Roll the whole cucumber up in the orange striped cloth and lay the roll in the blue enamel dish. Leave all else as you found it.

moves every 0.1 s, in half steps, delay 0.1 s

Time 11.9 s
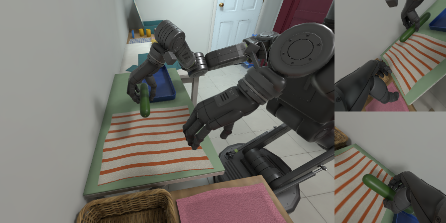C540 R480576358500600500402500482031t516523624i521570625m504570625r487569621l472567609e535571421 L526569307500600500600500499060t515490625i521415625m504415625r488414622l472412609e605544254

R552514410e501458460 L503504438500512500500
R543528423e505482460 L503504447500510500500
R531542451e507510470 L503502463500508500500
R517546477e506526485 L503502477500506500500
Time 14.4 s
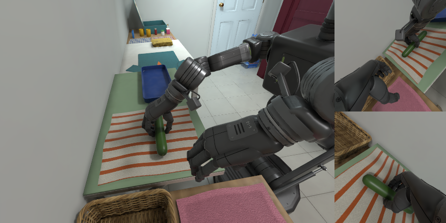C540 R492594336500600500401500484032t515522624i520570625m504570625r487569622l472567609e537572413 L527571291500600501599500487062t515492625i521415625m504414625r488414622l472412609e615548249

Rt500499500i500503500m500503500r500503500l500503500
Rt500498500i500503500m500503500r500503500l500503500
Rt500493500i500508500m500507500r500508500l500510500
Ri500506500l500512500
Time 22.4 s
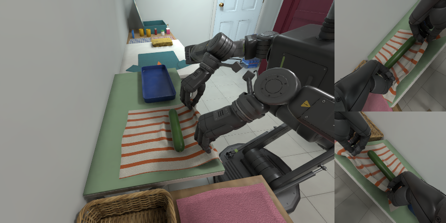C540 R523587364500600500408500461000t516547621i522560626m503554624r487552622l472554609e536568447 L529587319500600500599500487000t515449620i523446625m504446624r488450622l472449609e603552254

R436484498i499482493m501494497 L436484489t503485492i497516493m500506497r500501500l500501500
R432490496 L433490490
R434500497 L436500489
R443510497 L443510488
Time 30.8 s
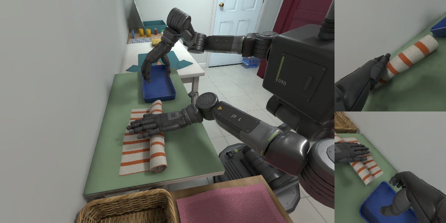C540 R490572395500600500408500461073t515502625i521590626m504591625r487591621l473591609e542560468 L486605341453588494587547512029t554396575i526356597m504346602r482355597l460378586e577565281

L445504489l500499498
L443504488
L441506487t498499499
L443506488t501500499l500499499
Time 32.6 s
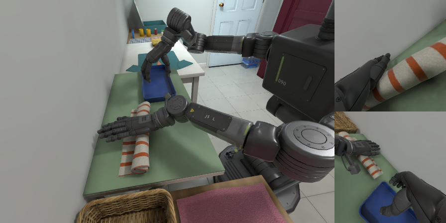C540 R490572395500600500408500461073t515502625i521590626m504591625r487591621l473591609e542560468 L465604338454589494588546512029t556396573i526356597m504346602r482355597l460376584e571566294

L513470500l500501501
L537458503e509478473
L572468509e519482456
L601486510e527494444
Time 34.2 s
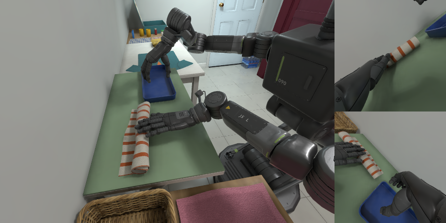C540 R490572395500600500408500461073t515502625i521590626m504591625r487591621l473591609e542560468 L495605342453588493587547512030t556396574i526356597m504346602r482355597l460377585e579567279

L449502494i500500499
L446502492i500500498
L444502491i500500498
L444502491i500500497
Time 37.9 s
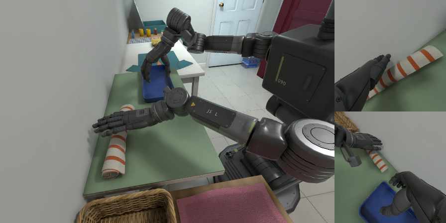C540 R490572395500600500408500461073t515502625i521590626m504591625r487591621l473591609e542560468 L465594335454588494588547511030t555397576i527356597m504346602r482356598l460377585e571563292

L569460428499506493500t500499499
L572466423499506493500e557476413
R498498490500502500500 L572466423501506494500t501500499e562474417
R491498470499506502500 L572468423502508492500t499500500e566476422
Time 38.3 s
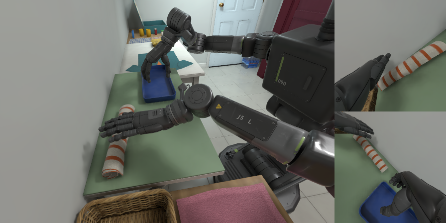C540 R490572395500600500408500461073t515502625i521590626m504591625r487591621l473591609e542560468 L479586321457590495590543508030t556396574i527356597m504346602r482356598l460377585e581557275

R482500443499510506500 L571470425502508492500t501500500e569480430
R473500418500512509500 L570468424500506491500t499500500e572480436
R468498402499514511500 L570466422499506493500t501500500e576480441
R466500396499516511500 L571468425499506493500t499500500e579484444
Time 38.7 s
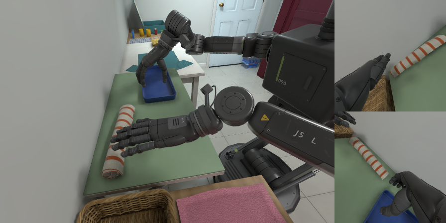C540 R485572382496600499405496468073t515502625i521590626m504591625r487591621l473591609e538559459 L493580306461592498592539504030t555396574i527356597m504346602r482356598l460377585e595552260

R464498397496516512500 L571468425501506494500e577484452
R464500397496518512500 L570468426502506492500
R464498397496518512500 L570468426502506492500t501500500
R465498396498516512500 L568468432499508493500t501500500
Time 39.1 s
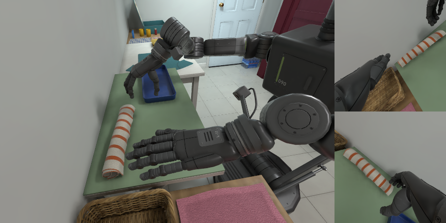C540 R478572361489599498403489480073t515502625i521590626m504591625r487591621l473591609e533558439 L508574291466594500594534500030t555396574i527356597m504346602r482356598l460377585e612549250

R464500400498516512500 L557472439498506495500
R464502402498518512500 L542480459500504496500
R462510417497516510500 L526488477
R464520443498510508500
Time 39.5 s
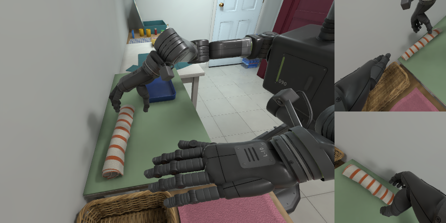C540 R471573343483598499402483490073t515502625i521590626m504591625r487591621l473591609e534554416 L518570281468595501595532497030t556396574i527356597m504346602r482356598l460377585e625549245

R474522473
R486512493 L500498504
R497502501
hold
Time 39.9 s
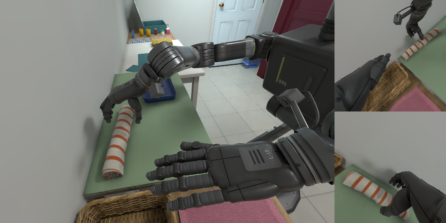C540 R466577334480598499402480494073t515502625i521590626m504591625r487591621l473591609e537554404 L519570279469595501595531496030t556396574i527356597m504346602r482356598l460377585e626549245

hold
hold
hold
R500498504 L500496504
R499498506
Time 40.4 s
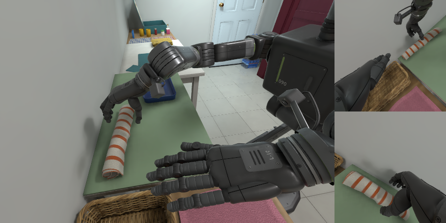C540 R466577334479598499402479494073t515502625i521590626m504591625r487591621l473591609e537554404 L519570279469595501595531497030t556396574i527356597m504346602r482356598l460377585e627549245

L500496504
hold
hold
hold
R486514501
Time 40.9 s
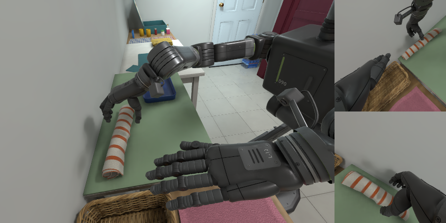C540 R465577335479598499402479494073t515502625i521590626m504591625r487591621l473591609e537554405 L518569280469595501595531497030t556396574i527356597m504346602r482356598l460377585e626549245

R470532500500498500500
R469544499e508508480
R479542498e507504486
R488540501e504504493
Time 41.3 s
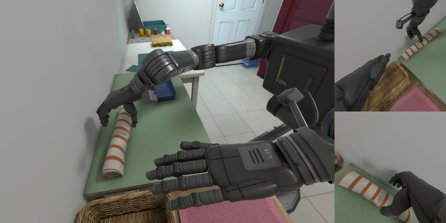C540 R461581335480598499402480493073t515502625i521590626m504591625r487591621l473591609e538555402 L519569280469595501595531497030t556396574i527356597m504346602r482356598l460377585e626549245

R495538502
R498538504
R498534504
R501520503
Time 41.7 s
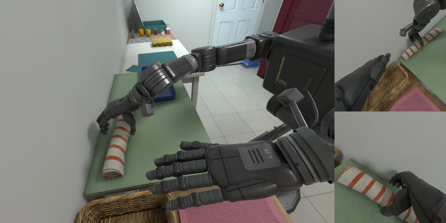C540 R459591334479598499402479493073t515502625i521590626m504591625r487591621l473591609e539557401 L519570280469595501595531497030t556396574i527356597m504346602r482356598l460377585e626548245

hold
R504498502
Rt500502500i500498500m500497500r500496500l500498501
Rt500507500i500492500m500492500r500491500l500492500
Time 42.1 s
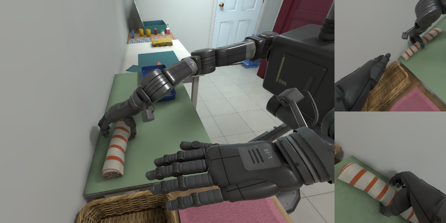C540 R458593334479598499402479493073t515502625i521590626m504591625r487591621l473591609e539559401 L519569280469595501595531497030t556396574i527356597m504346602r482356598l460377585e626548245

Rt500511500i500489500m500488500r500487500l500489500
Rt500511500i500489500m500488500r500488500l500490500
Rt500510500i500488500m500488500r500488500l499490500
Rt500510500i500488500m500488500r500488500l500488500
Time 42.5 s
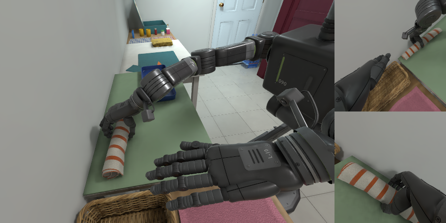C540 R458594334479598499402479493052t515512625i521580626m504579625r487578621l473579609e539559402 L518569280469595501595531497030t556396574i527356597m504346602r482356598l460377585e626548245

Rt500510500i500487500m500488500r500488500l500489500
Rt500511500i500494500m500492500r500495500l500495500
Rt500500499i500492499m500493499r501494500l500496500
R503500504498500499500t499507499m500496499r501498500l500495500
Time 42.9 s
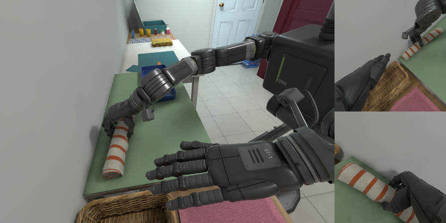C540 R458593334479598499402479493039t516515626i521570626m504569626r487568622l472567609e539559402 L519569280469595501595531497030t556396574i527356597m504346602r482356598l460377585e626548245

Rt500514497i500490498m500494498r501498499l500494500
Rt500521497i500489498m500494498r500497499
Rt501523496i499488497r500497499
R502500501r500498499
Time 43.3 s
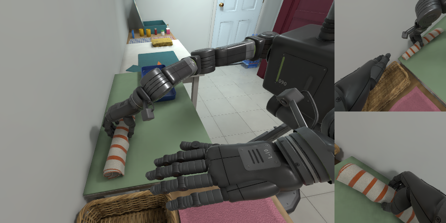C540 R458593334479598499402479493038t516514625i521568626m503567626r487567622l472562610e538559402 L518570280469595501595531497030t556396574i527356597m504346602r482356598l460377585e626548245

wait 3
Rr500499500
hold
hold
R512474504i500488497
R520448506
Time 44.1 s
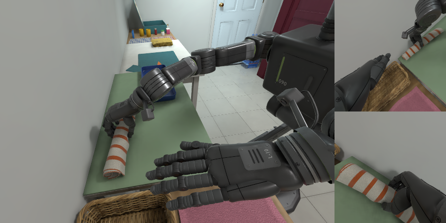C540 R458593334480598499402480493038t516514625i521568626m503567626r487567622l472561610e539559401 L519570280469595501595531497030t556396574i527356597m504346602r482356598l460377585e626548245

R527422512r500498500 L503496504
R532418526
R530430554500498500500e483474566
R526454584r500498499e480488594
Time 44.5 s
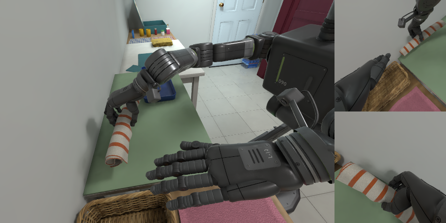C540 R464579337479598498402479493038t516514625i521568626m503567626r487567622l472561610e537555407 L519569280469595501595531497030t556396574i527356597m504346602r482356598l460377585e626548245

R522476609500496500500m501494498e482504617
R521490619t500522496e489516623
R520496621501496498500e500516620
R520496621501496498500e508514617
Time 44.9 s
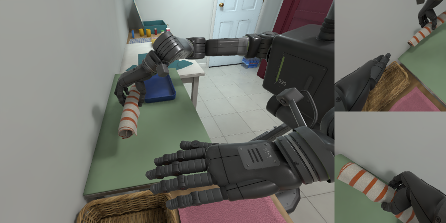C540 R468575358479598498403479491038t516514625i521568626m504567626r487567621l472561610e533554429 L518570280469595501595531496030t556396574i527356597m504346602r482356598l460377585e626548245

R520496621e518514616
R519500623500496500500e525514612
R517496622500496500500e532510607
R519498618501496498500e539508602
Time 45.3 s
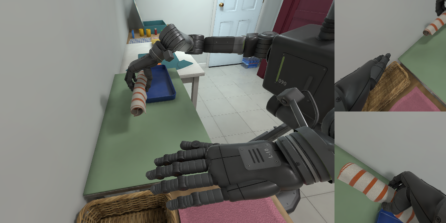C540 R471575382479598497403478488038t516514625i521568626m504567626r487567621l472561610e536557453 L519569280469595501595531497030t556396574i527356597m504346602r482356598l460377585e626548245

R519496618e545504598
R519494618500496500500
R519496618
R519496618500496500500
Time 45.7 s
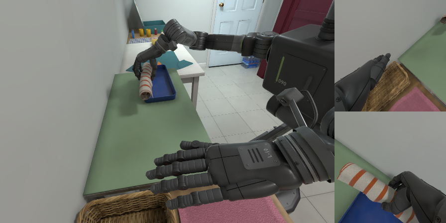C540 R474575406479598497403479486038t516514625i521568626m504567626r487567621l472561610e545559473 L519570280469595501595531497030t556396574i527356597m504346602r482356598l460377585e626549245

R518502616501496498500
R517508606501496498500
R512522576
R509532543
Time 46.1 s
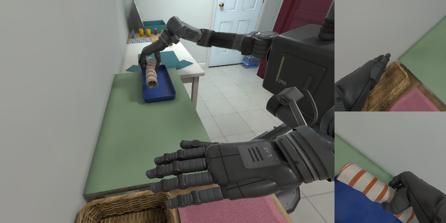C540 R477577428479598496404479483038t516514625i521568626m504567626r487567621l472561610e558559490 L519569280469595501595531496030t556396574i527356597m504346602r482356598l460377585e626549245

R505526516
R503510504
hold
hold
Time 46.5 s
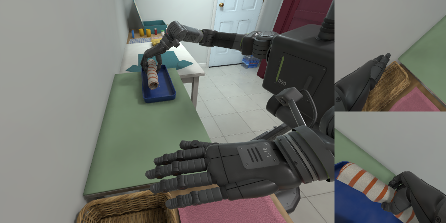C540 R478581432480598497404479483038t516514625i521568626m504567626r487567621l472561610e563560494 L518569280469595501595531497030t556396574i527356597m504346602r482356598l460377585e626549245

hold
hold
hold
R502494496
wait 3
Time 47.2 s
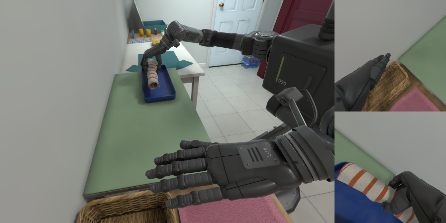C540 R478581431480598497404479483038t516514625i521568626m504567626r487567621l472561610e563560494 L518569280469595501595531496030t556396574i527356597m504346602r482356598l460377585e626549245

R505512496
R506530492
R513538493
R519534499e516500513
R525524500
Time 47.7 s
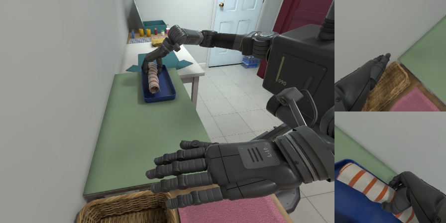C540 R479586430480598497404480483038t516514625i521568626m504567626r487567621l472561610e563562494 L518569280469595501595531496030t556396574i527356597m504346602r482356598l460377585e626549245

R528518503
R523514503
R517514502
R509508500t500516498i500495498m500499499r500503500l500506501
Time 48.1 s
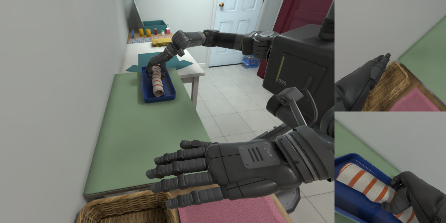C540 R483591431480598497404479483038t516514625i521568626m504567626r487567621l472561610e567561497 L519569280469595501595531496030t556396574i527356597m504346602r482356598l460377585e626548245

R504502500t499505499i500507499m500509499r500511501l500513501
Rt499497499i500514499m500515499r501513500l500522500
Rt499494499i500514499m500514499r501513500
Rt499492500m500509500l500512498
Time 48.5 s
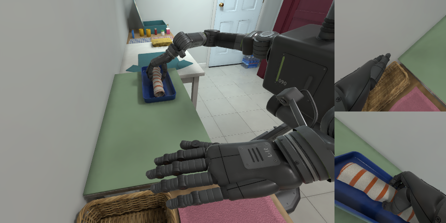C540 R484593431480598497404479483044t516516624i521575626m504575625r487576622l472574611e568562498 L519569280469595501595531497030t556396574i527356597m504346602r482356598l460377585e626549245

Rt500497500i500503500m500503500r500504500
hold
hold
hold
R502472501t500497500i500503500m500503500r500503500l500502501
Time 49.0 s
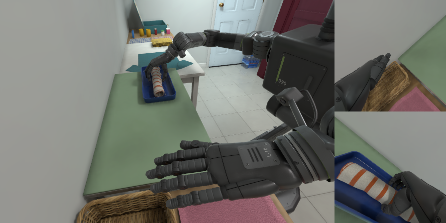C540 R484593431480598497404480483059t515510624i521584625m504584625r488584622l472586609e568562498 L518569280469595501595531496030t556396574i527356597m504346602r482356598l460377585e626549245

R503446499
R503422499l500502500
R509420500t500498500r500502500
R527418505501500494500t500493500i500506500m500506500r500507500l500506498
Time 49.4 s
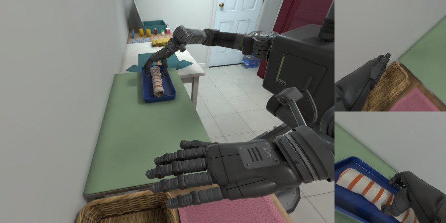C540 R484584431480598497404479483064t515507624i521586625m504587625r488586622l472589609e566560497 L518569280469595501595531496030t556396574i527356597m504346602r482356598l460377585e626549245

R550426508503500486500t500491500i500509500m500509500r500510500
R573436511502500479500t500492500l500508497
R586448513504500475500
R577460513505500478500
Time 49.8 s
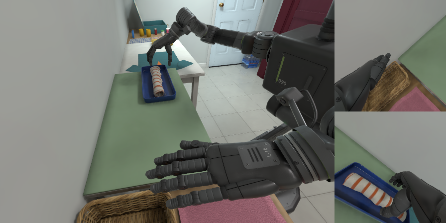C540 R493570432488599498402488483080t515499624i521594625m504594625r488596622l472594607e566556497 L518569280469595501595531496030t556396574i527356597m504346602r482356598l460377585e626548245

R558472510504500484500
R533484506501500489500
hold
R503498499
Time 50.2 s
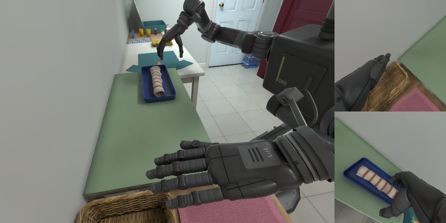C540 R506564435499600500401499483083t515497624i521595625m504595625r488596622l473597606e567554497 L519569280469595501595531497030t556396574i527356597m504346602r482356598l460377585e626549245

hold
hold
hold
hold
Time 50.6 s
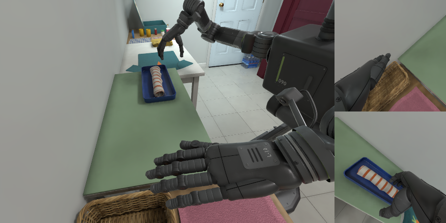C540 R506564435500600500401500483083t515497624i521595625m504595625r488597622l473597606e567554497 L518569280469595501595531496030t556396574i527356597m504346602r482356598l460377585e626549245

hold
hold
hold
hold
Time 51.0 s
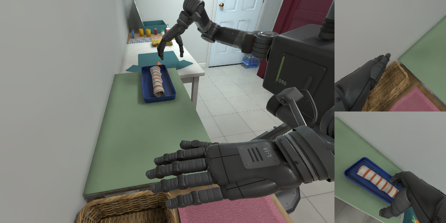C540 R506564435500600500401500483083t515497624i521595625m504595625r488597622l473597606e567554497 L518569280469595501595531496030t556396574i527356597m504346602r482356598l460377585e626549245

hold
hold
hold
hold
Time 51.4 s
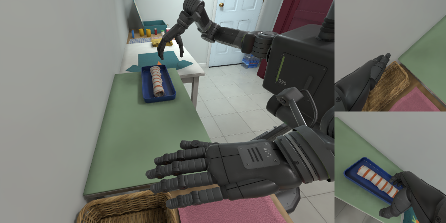C540 R506564435500600500401500483083t515497624i521595625m504595625r488597622l473597606e567554497 L518569280469595501595531496030t556396574i527356597m504346602r482356598l460377585e626549245

done
